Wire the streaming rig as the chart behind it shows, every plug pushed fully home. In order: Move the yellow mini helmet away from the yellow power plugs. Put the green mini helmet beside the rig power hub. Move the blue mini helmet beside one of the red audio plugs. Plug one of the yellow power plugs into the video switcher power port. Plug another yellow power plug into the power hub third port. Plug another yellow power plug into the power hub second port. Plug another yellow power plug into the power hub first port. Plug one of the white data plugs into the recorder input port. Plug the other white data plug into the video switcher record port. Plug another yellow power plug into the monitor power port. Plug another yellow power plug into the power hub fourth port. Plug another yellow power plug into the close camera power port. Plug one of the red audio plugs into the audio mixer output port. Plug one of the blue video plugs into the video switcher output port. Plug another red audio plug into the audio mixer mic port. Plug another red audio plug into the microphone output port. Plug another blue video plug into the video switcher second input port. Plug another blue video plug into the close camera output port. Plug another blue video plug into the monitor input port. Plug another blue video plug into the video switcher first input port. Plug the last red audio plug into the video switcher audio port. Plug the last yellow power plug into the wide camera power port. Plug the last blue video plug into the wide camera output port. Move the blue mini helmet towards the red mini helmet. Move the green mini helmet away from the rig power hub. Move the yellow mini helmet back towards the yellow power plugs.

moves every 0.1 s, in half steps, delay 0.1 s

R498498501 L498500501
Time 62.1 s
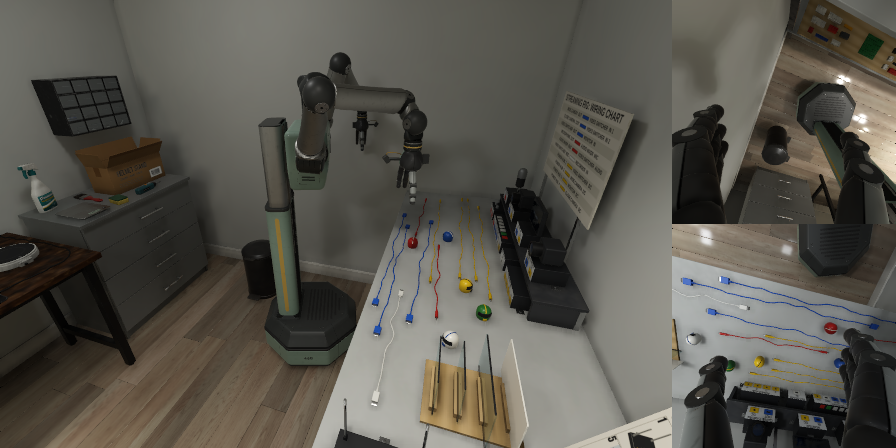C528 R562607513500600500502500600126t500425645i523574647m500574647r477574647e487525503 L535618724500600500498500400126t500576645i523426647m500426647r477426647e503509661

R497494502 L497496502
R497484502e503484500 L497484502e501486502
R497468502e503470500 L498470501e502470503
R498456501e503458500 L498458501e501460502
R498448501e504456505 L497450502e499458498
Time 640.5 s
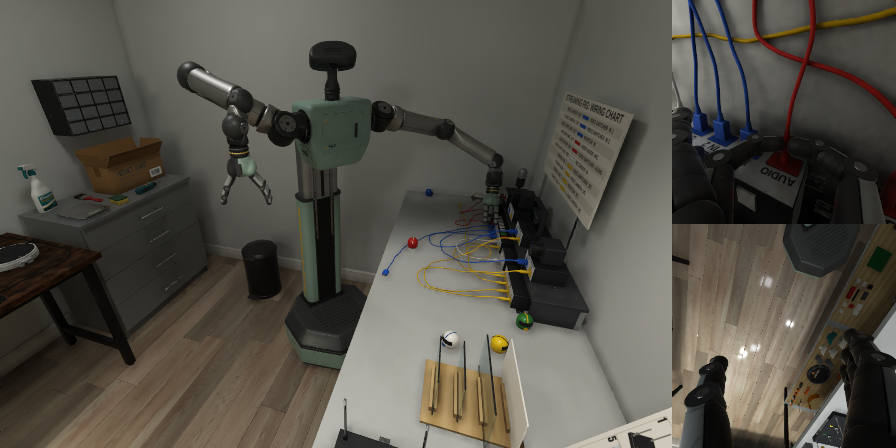C528 R424605497500600500599500511126t500425645i523574647m500574647r477574647e377514552 L683688602486591460532542585001t500513627i523400631m500494630r477402633e630582652

Lr500490490
Lr500498498
hold
hold
L502496499
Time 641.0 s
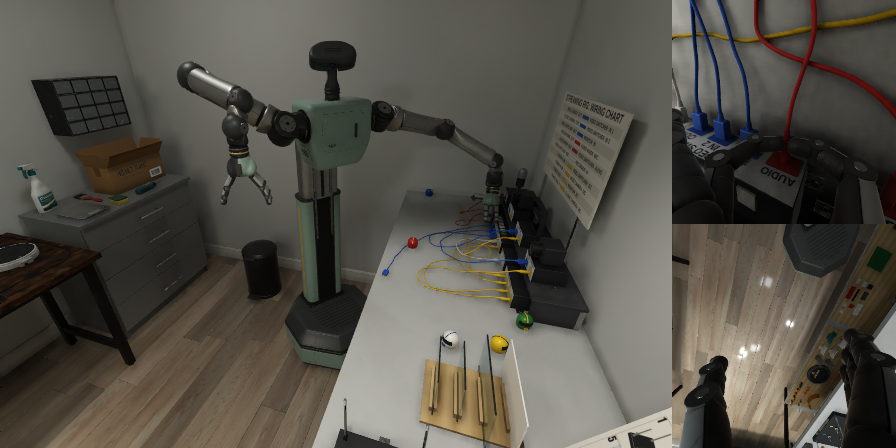C528 R424605497500600500599500511126t500425645i523574647m500574647r477574647e377514552 L683688602486591460531542585001t500513627i523397628m500494630r477393624e630582652

L506496498
L509496496
L513498493
L515498494
L515496494
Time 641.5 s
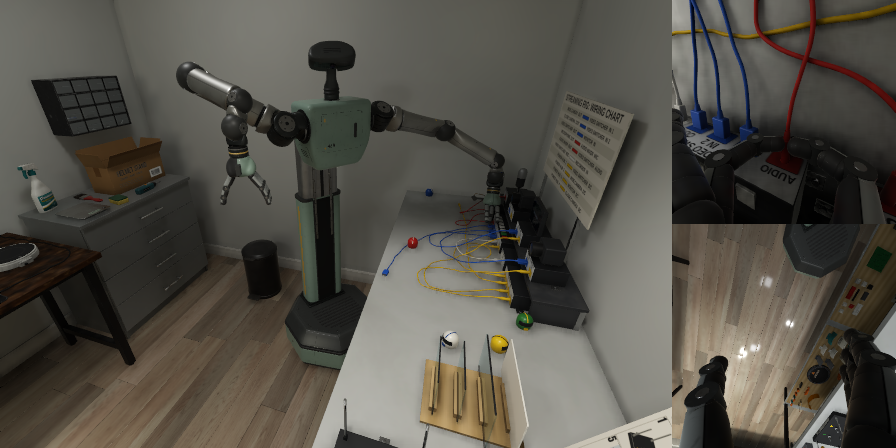C528 R423605497500600500599500511126t500425645i523574647m500574647r477574647e377514552 L684688602486591461531542585001t500512627i523397628m500494630r477392624e630583649

hold
hold
L509498496
L504496499
hold
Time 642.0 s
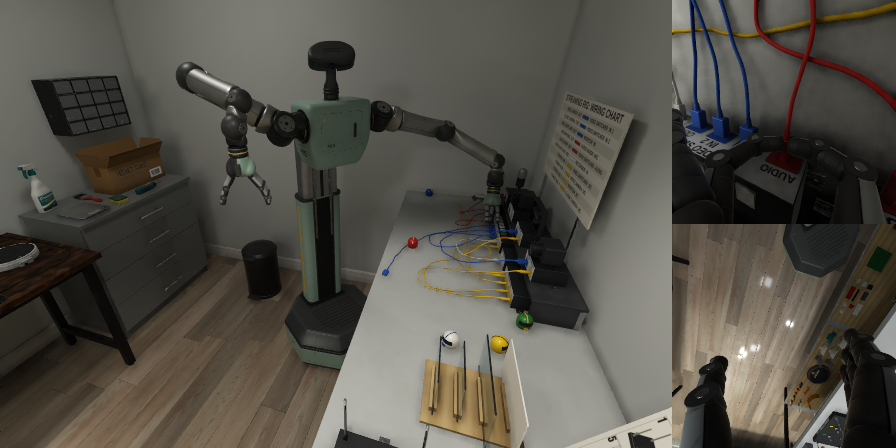C528 R423605497500600500599500511126t500425645i523574647m500574647r477574647e377514552 L684688602486591461531542585001t500512627i523397628m500494630r477392624e630584648

hold
hold
L503498498t500485490m500525480r500503503
L500498497500500500500t500495497m500510494r500501501
Lt500501500m500501500r500500499
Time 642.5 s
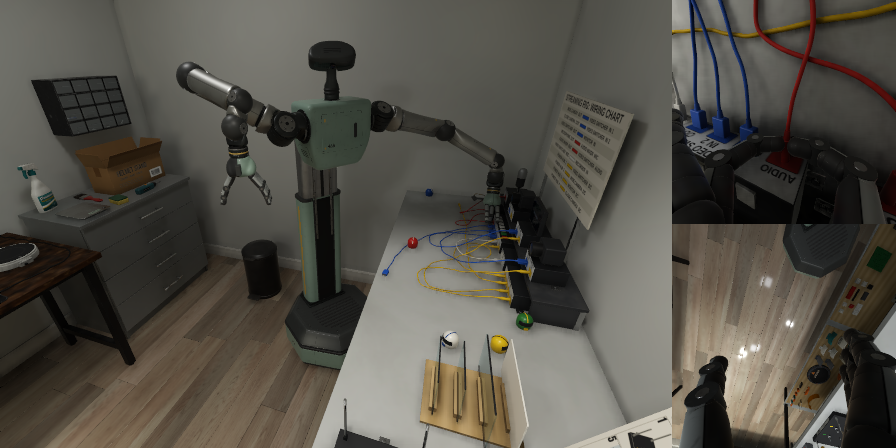C528 R424605497500600500599500511126t500425645i523574647m500574647r477574647e377514552 L684688602486591460531542585001t500513627i523397628m500494630r477394626e630583649

Lm500500501r500498498
L499498498m500499500
L497494500t500501500
L491472501t500502499m500498499
L482448506t500507500m500491499r500502502
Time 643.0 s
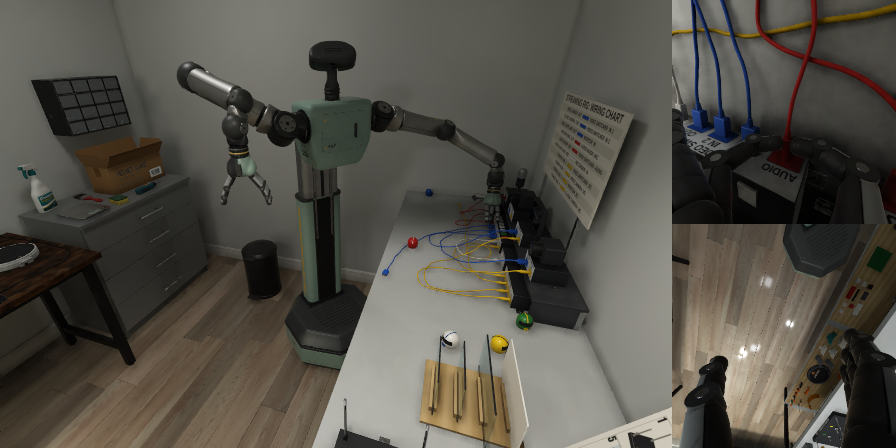C528 R424605497500600500599500511126t500425645i523574647m500574647r477574647e377514552 L684687601486591461531542586006t500516628i523397628m500492631r477392624e630583650

L459432512500498500500t500510501i500500501m500488500r500503504
L442428522502496499500t500507501r500504504
L437422528502490499500t500502501m500495501
L442420532499482498500r500502502
L459420539495472496500i500499499e449424586
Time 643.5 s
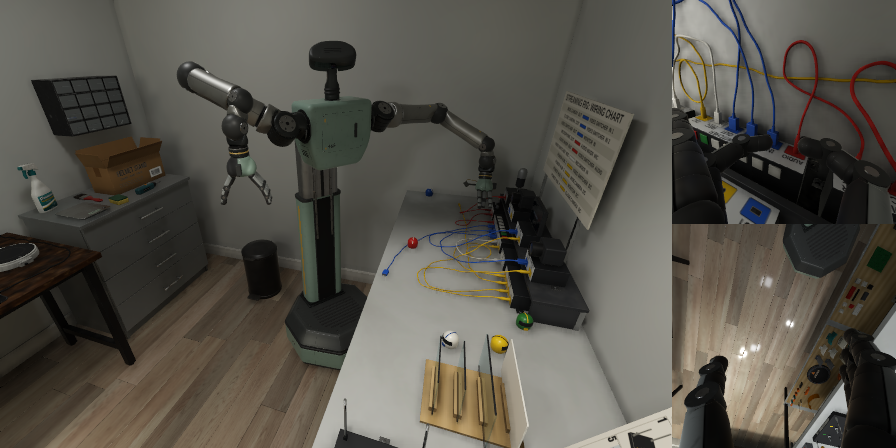C528 R424605497500600500599500511126t500425645i523574647m500574647r477574647e377514552 L672668607490591461526540588025t500523628i523398630m500481630r477397629e625566671

L477422551491464494500e438432584
L489438567491458494500e433442575
L495458582494452499500e435452564
L498478586501448504500
L499488584507446507500
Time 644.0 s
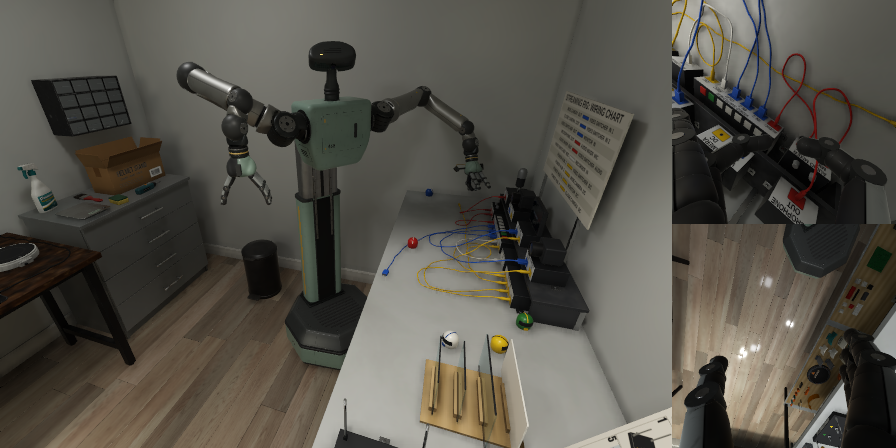C528 R424605497500600500599500511126t500425645i523574647m500574647r477574647e377515552 L668652624509590456491544589024t500522629i523399630m500480631r477397629e608549692

L500498579514446509500
L502506575518444512500
L500518569521444515500
L500528562519444516500
L502542550519444516500r500501500
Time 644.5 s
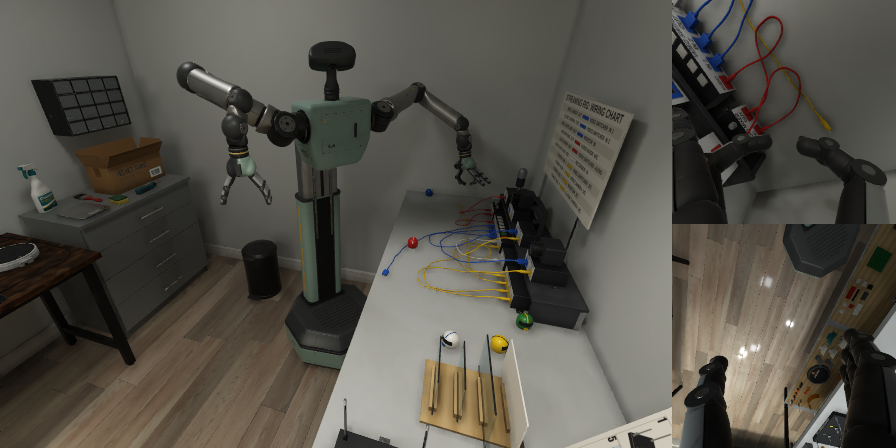C528 R424605497500600500599500511126t500425645i523574647m500574647r477574647e377515552 L669655645516596478442527577024t500522629i523399630m500480631r477397629e602544697

L502552543518446519500
L501562532514444517500
L501570522511446515500r500496497
L502572516507460510500r500496496
L499570516504474505500
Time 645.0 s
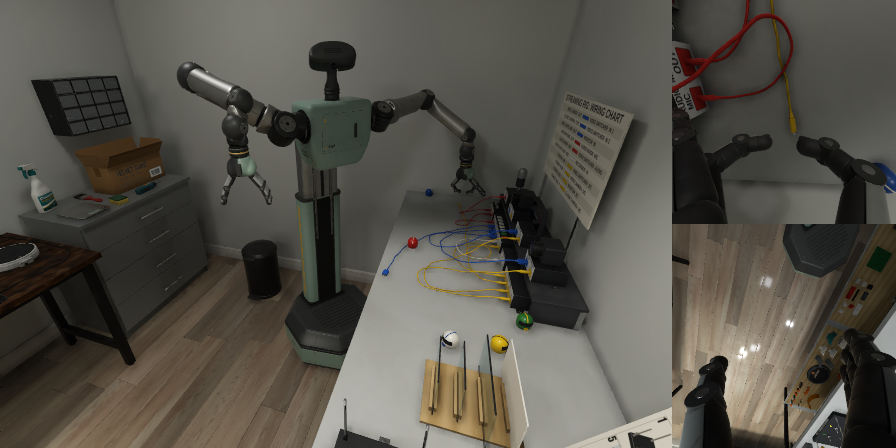C528 R424605497500600500599500511126t500425645i523574647m500574647r477574647e377515552 L669672655506600497408507539024t500522629i523399630m500480631r477400632e612552689

L498556514501488502500r500496497
L498542511r500498498
L499522506r500496497
Lr500499499
hold
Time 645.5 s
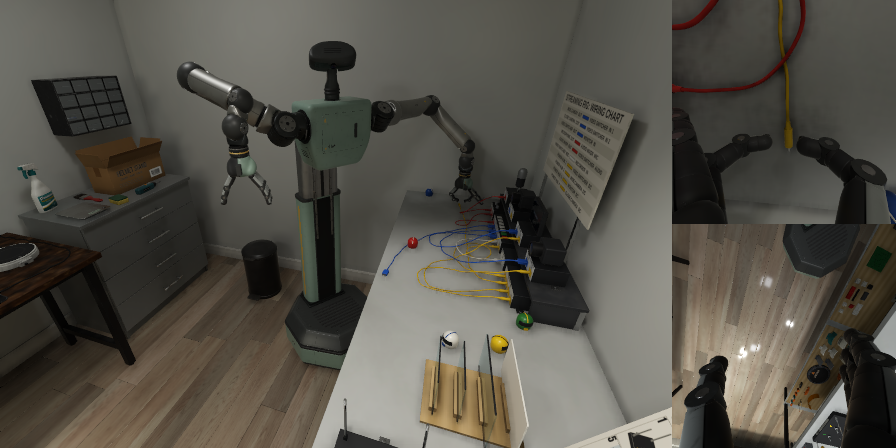C528 R424605497500600500599500511126t500425645i523574647m500574647r477574647e377515552 L670684657504600498405505532024t500522629i523399630m500480631r477397629e618559683

hold
L498510504502492499500r500498498
L497522507502484499500
L497528507499484498500
L497528507499486498500
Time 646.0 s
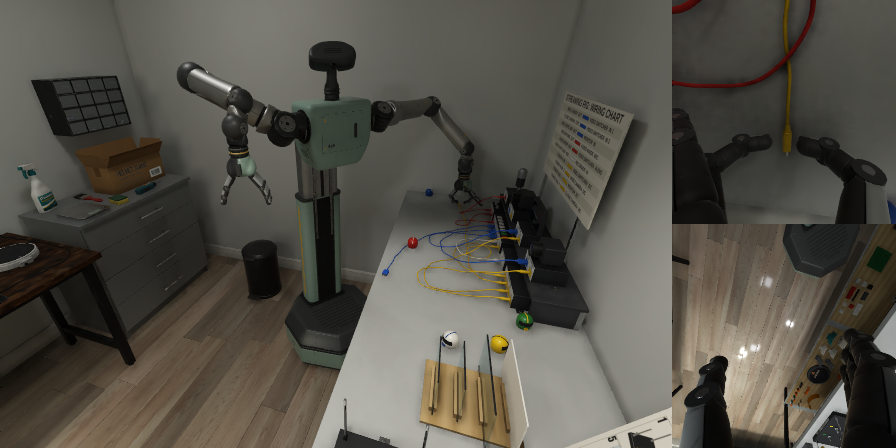C528 R424605497500600500599500511126t500425645i523574647m500574647r477574647e377515552 L669688658505600499403505525024t500522629i523399630m500480631r477399631e618560682

L497524502
L497516502
L497508502
Lt500500501
Lt500500502
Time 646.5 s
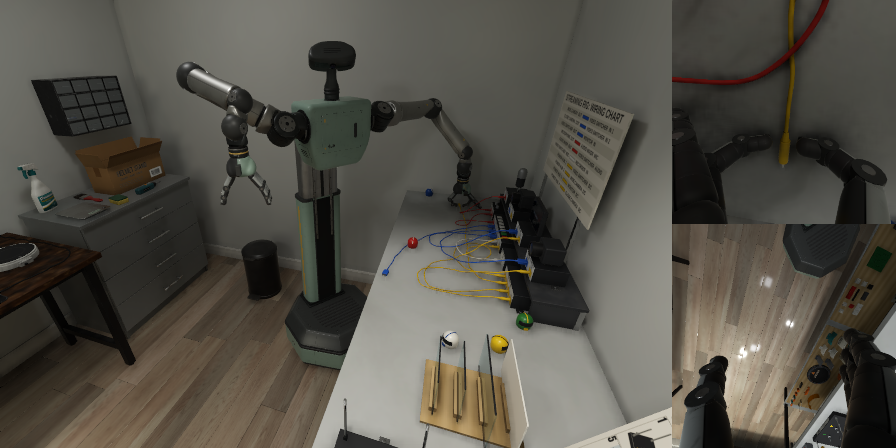C528 R423605497500600500599500511126t500425645i523574647m500574647r477574647e377515552 L669692658505600499402505520023t500521627i523399630m500480631r477399631e620562680

hold
Lt500500502i500499499m500502500r500498498
Lt500496502m500505500
hold
Lt500497501m500505500
Lt500497501m500505500
Lm500505500
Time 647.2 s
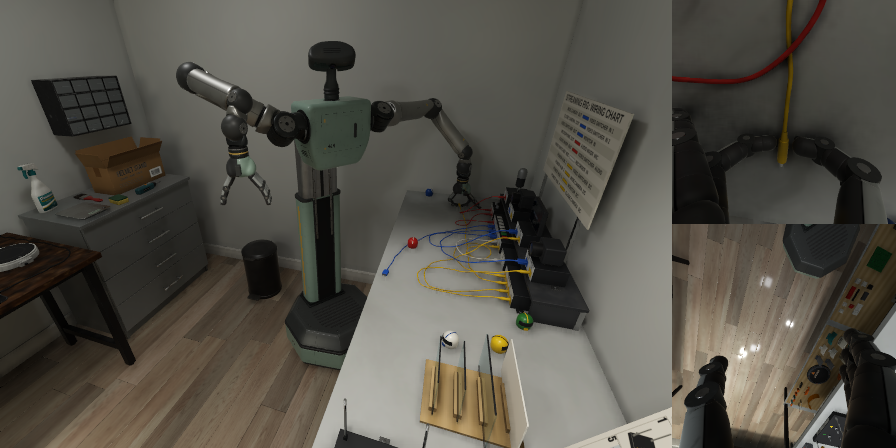C528 R423605497500600500599500511126t500425645i523574647m500574647r477574647e377515552 L669692659505600499402505520014t500518628i523399631m500486631r477400631e620562680

Lt500498501m500505500
Lt500497501m500505500
Lt500497501m500505500
Lt500498499m500506496r500498498
Lt500490493i500501501m500519486r500501500
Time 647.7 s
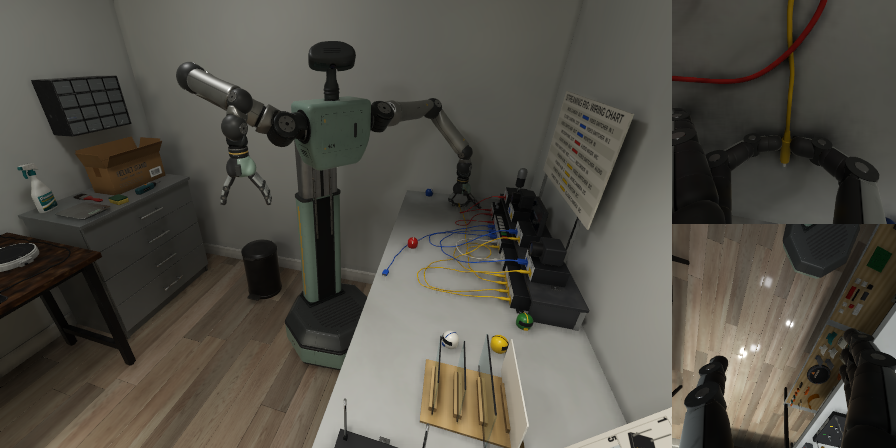C528 R423605497500600500599500511126t500425645i523574647m500574647r477574647e377515552 L669692659505600499402505520007t500515628i523399631m500491631r477400631e620562680

Lt500482487i500504503m500528475r500503503
Lt500480486i500507506m500529473r500506504
L500494500t500480487i500507505m500530475r500505504
L500484500i500506505r500506505
L497474500i500507505m500530474r500507504
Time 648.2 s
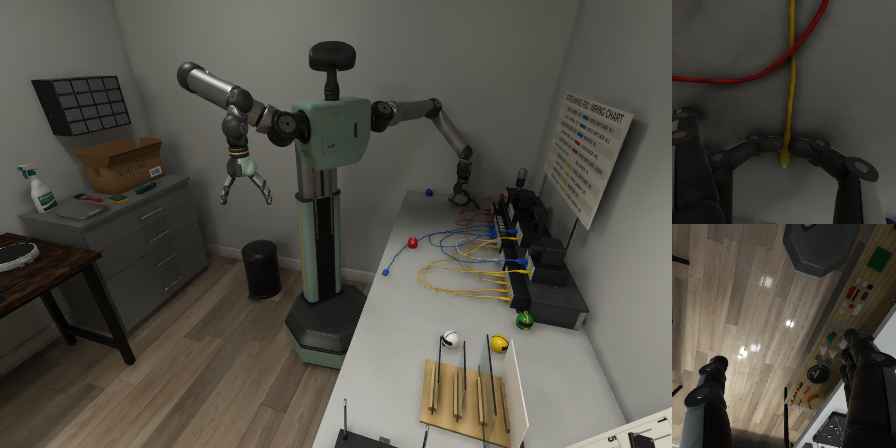C528 R424605497500600500599500511126t500425645i523574647m500574647r477574647e377515552 L669692659505600499402505520003t500513627i523406636m500493629r477406636e620562681

L497468500i500507504r500505503
L497462502i500505503m500530472r500505503
L497462500i500504502r500507504
L498476501i500505503
hold
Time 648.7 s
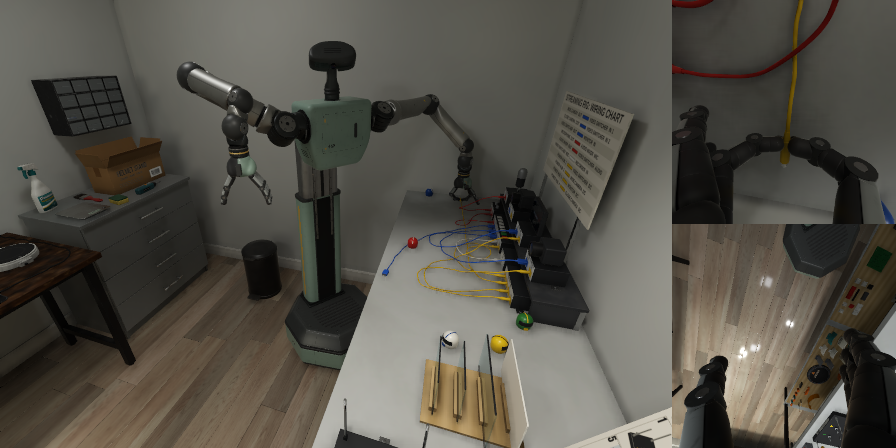C528 R424605497500600500599500511126t500425645i523574647m500574647r477574647e377515552 L669683658506600499402506520002t500513627i523414641m500493630r477416642e617558684

L498498501
Li500503501r500502501
L494498502
L471498504
L443500506i500503501r500502500e479486525
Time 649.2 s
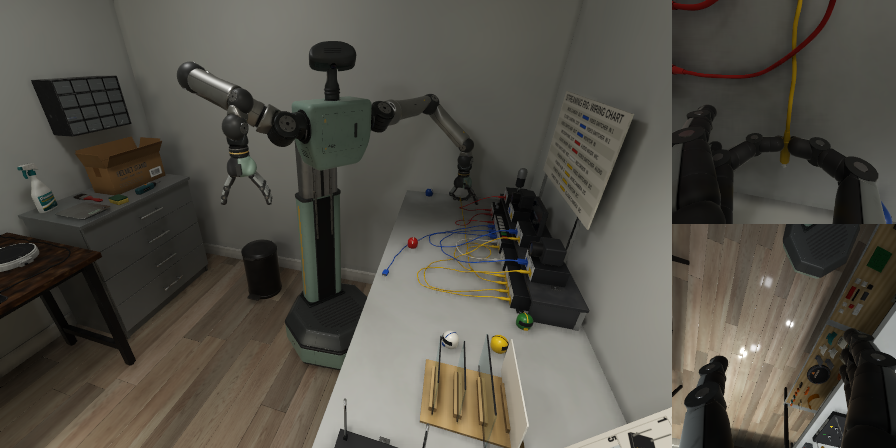C528 R424605497500600500599500511126t500425645i523574647m500574647r477574647e377515552 L668683658506600499402506520002t500513627i523419644m500493630r477419644e617557685

L420502506e470482534
L406502503r500502501
L397502498
L396502489
L396502479
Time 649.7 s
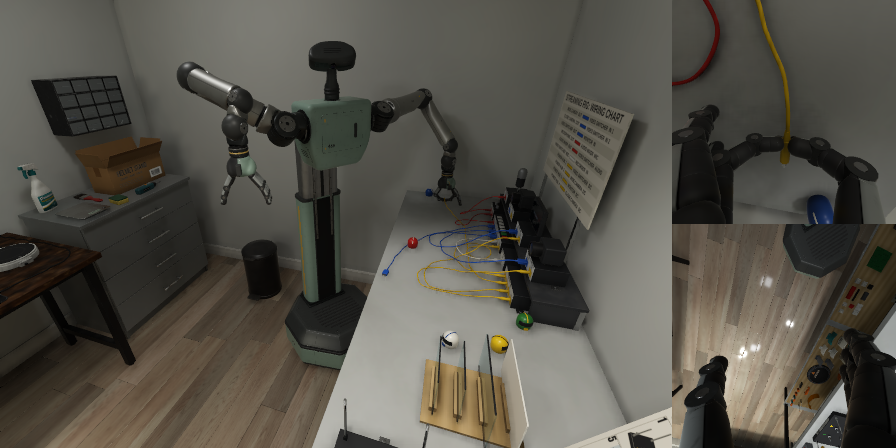C528 R424605497500600500599500511126t500425645i523574647m500574647r477574647e377515552 L644684659506600499402506520002t500513627i523422645m500493630r477422645e609551692

L399500469
L403500461500506503500
L408500455501512502500
L417498449503524500500
L427494444503534500500e516520488
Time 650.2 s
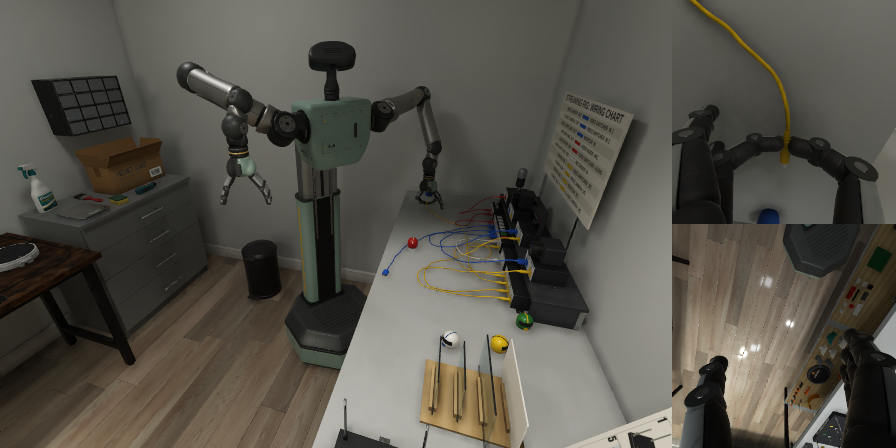C528 R424605497500600500599500511126t500425645i523574647m500574647r477574647e377515552 L618684649505600499404505526002t500513627i523422645m500493630r477422645e607549694

L444490436503540500500
L468488432503540500500
L509486434503540500500
L547482435503540500500
L562478438503538500500
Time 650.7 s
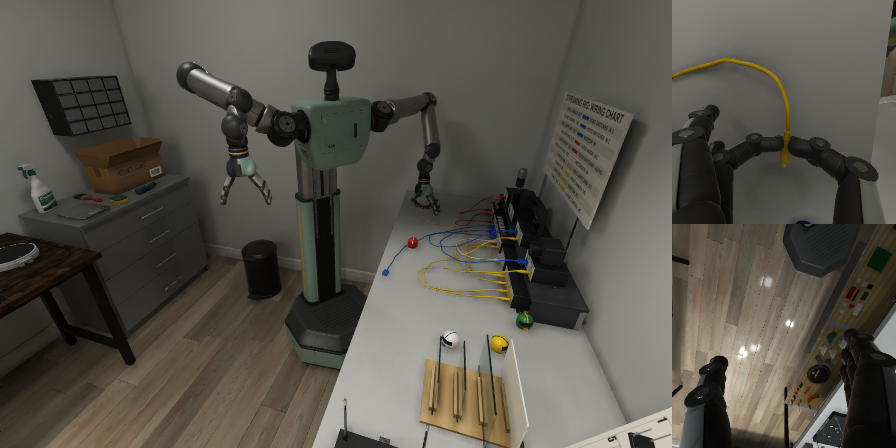C528 R424605497500600500599500511126t500425645i523574647m500574647r477574647e377515552 L611680631506600500420505560002t500513627i523422645m500493630r477422645e614556687

L560474440503538500500
L545468436502538499500
L527458431502540499500
L506446437499540498500
L495438445496538498500
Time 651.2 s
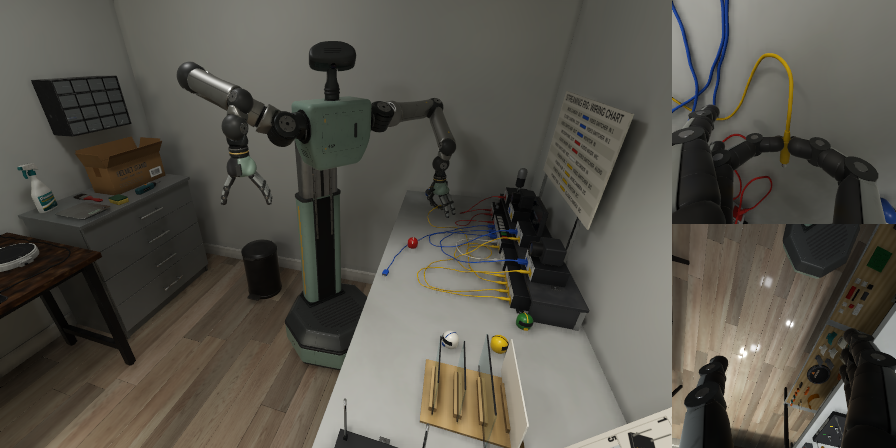C528 R424605497500600500599500511126t500425645i523574647m500574647r477574647e377515552 L623671613507600499449504586002t500513627i523422645m500493630r477422645e621562679

L508442450492538499500
L531450453489538498500
L558468461492538496500
L574486466498538494500
L581494466503538493500
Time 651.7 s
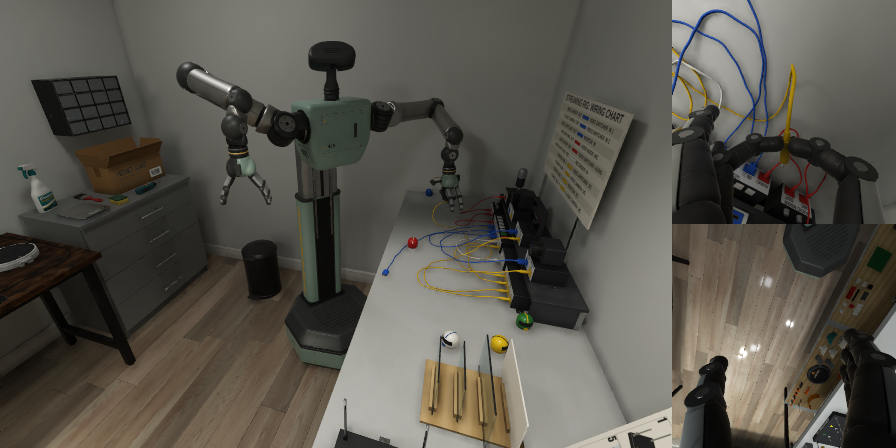C528 R423605497500600500599500511126t500425645i523574647m500574647r477574647e377515552 L632659600508599490483512598002t500513627i523422645m500493630r477422645e622561677

L581494466504538492500
L580494467507538493500
L581496469508538494500
L583500468506534495500
L588506464505528496500e525516432
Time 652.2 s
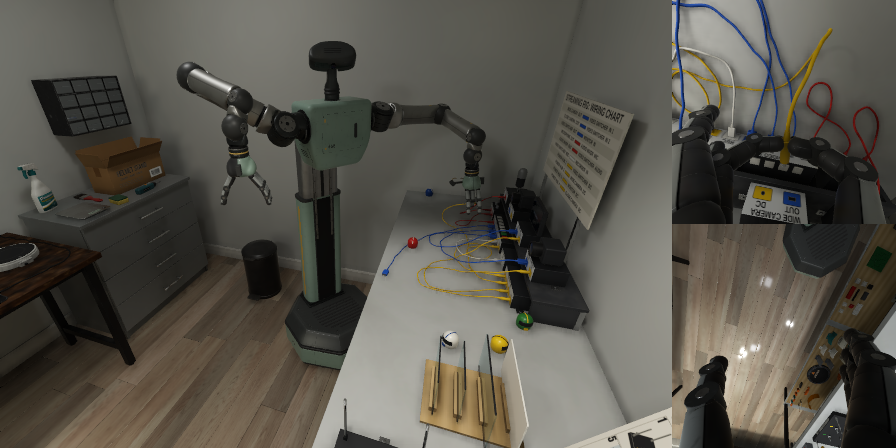C528 R424605497500600500599500511126t500425645i523574647m500574647r477574647e377515552 L655658590510599492519506598002t500513627i523422645m500493630r477422645e627567666

L585518464504516499500
L585526464502508499500
L569532473
L555532480
L538526488
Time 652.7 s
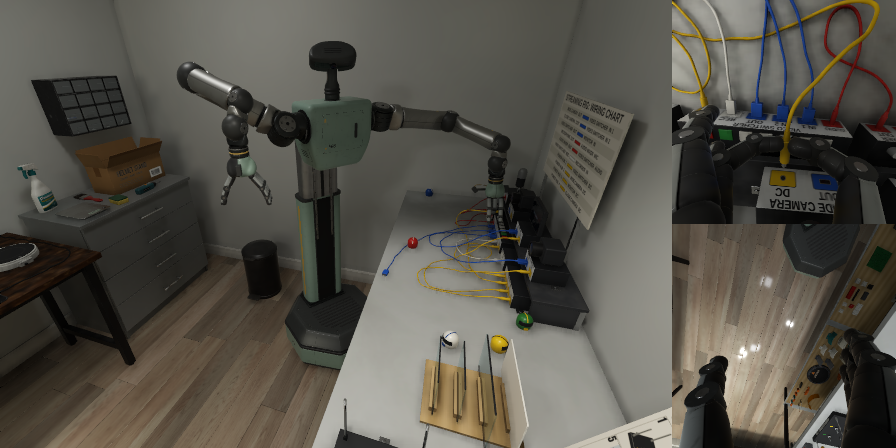C528 R424605497500600500599500511126t500425645i523574647m500574647r477574647e377515552 L677664581509599493531504595002t500513627i523422645m500493630r477422645e633572648

L524520492
L509510496
hold
hold
hold
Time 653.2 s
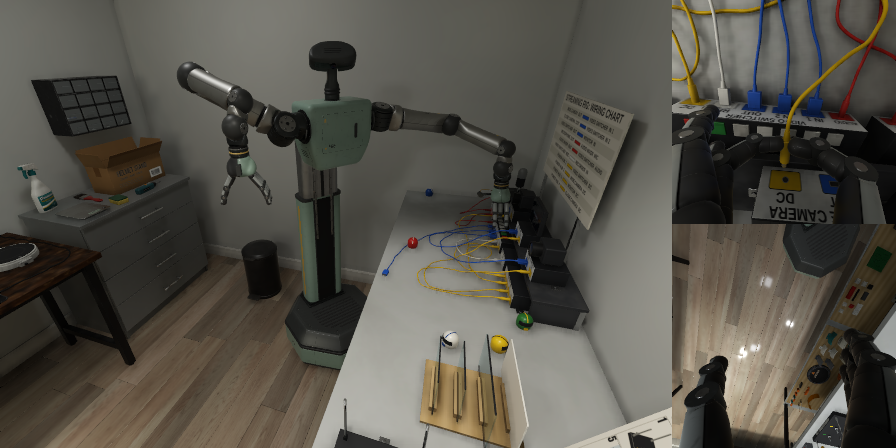C528 R424605497500600500599500511126t500425645i523574647m500574647r477574647e377515553 L682668579510599493530504595002t500513627i523422645m500493630r477422645e633575641

L510498503500500497500
L520496503
L519496499499500498500
L513496498
hold
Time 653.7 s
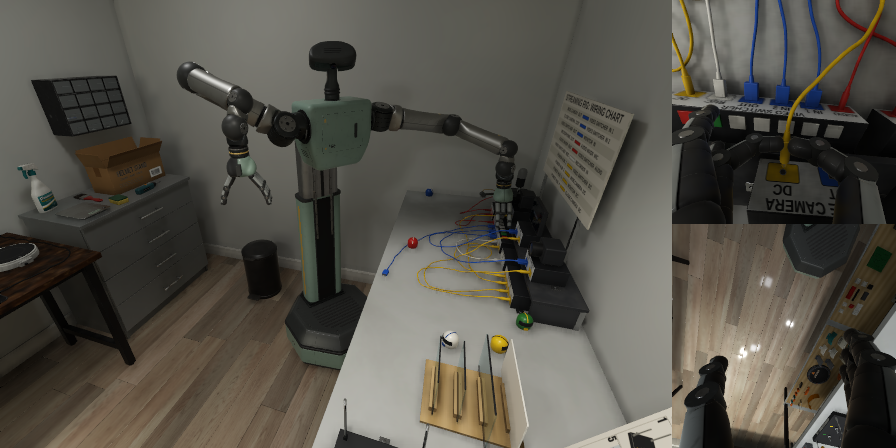C528 R424605497500600500599500511126t500425645i523574647m500574647r477574647e377515553 L685668579511599493531503595002t500513627i523422645m500493630r477422645e633575640

hold
hold
hold
L500498500494498502500
L497498502490500503500
L501500504
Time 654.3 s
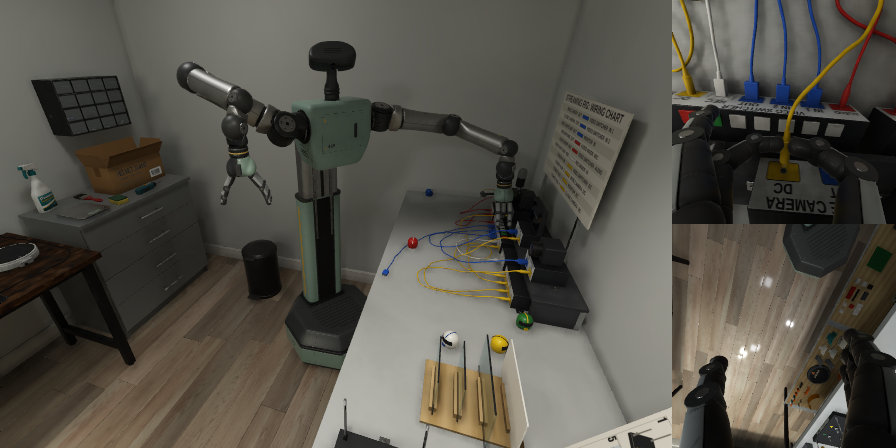C528 R424605497500600500599500511126t500425645i523574647m500574647r477574647e377515552 L686668578511599491532505595002t500513627i523422645m500493630r477422646e633575640

L506498501
hold
hold
hold
hold
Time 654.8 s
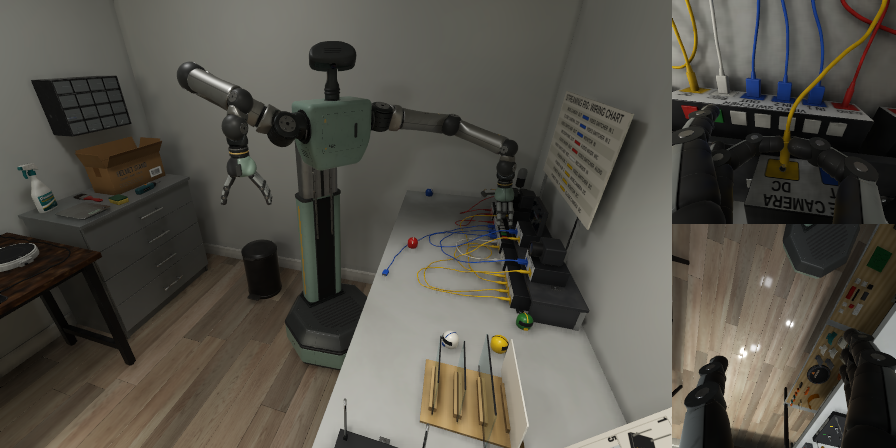C528 R424605497500600500599500511126t500425645i523574647m500574647r477574647e377515552 L687668578510599488532508595002t500513627i523422645m500493630r477422646e633575641

hold
L498498501
Lt500483488i500501501m500527478r500501500
L499498498t500486491i500502501m500523483
L500498497t500489494m500518488
L502498499t500491495i500501500m500515490
L503498500t500492496m500514492
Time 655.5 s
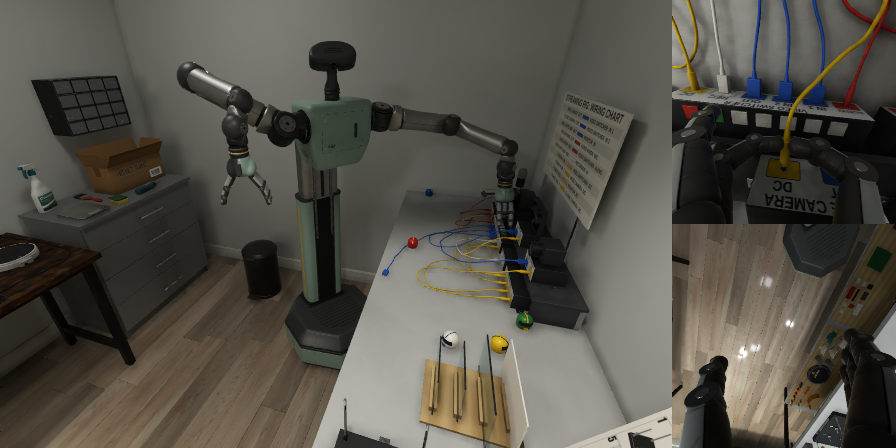C528 R424605497500600500599500511126t500425645i523574647m500574647r477574647e377515553 L687668578510599488532508595003t500513627i523423646m500493630r477423646e633575640

L506498501t500493496i500499500m500512493
L504498499m500511493
L504498499t500494496i500499500
L504498499t500494497m500510494r500499500
hold
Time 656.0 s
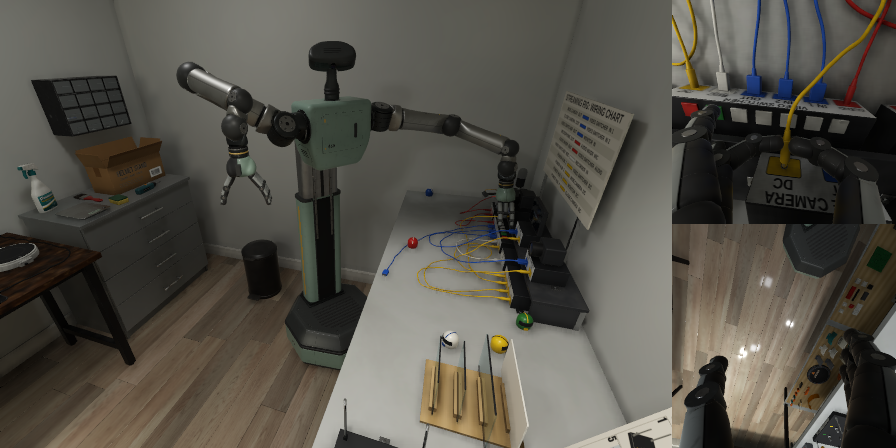C528 R424605497500600500599500511126t500425645i523574647m500574647r477574647e377515552 L688668578510599489532508595004t500514628i523423646m500492631r477423645e633575639

hold
L504498499498500497500t500494497m500509494
L504496499497500492500
L506492501496498491500
L504490499495498489500t500495497
